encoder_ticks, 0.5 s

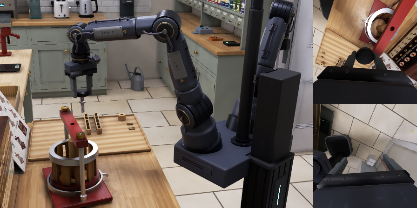R joints 51 -5 -13 90 -10 76 -63, 182 -567 1166, 0 0 -100, 0 -100 0, 110. L joints -4 8 -43 79 -10 82 141, 356 502 1190, 0 0 -100, 2 100 0, 53. Torso joints 589. Base. Camera -883 1290 1704, 68 -64 -36, -68 -73 3
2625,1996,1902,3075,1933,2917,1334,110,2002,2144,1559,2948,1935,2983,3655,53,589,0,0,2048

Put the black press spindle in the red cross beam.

2625,1996,1902,3075,1933,2917,1334,110,2105,2129,1456,2847,1984,3054,3869,43,589,0,0,2048
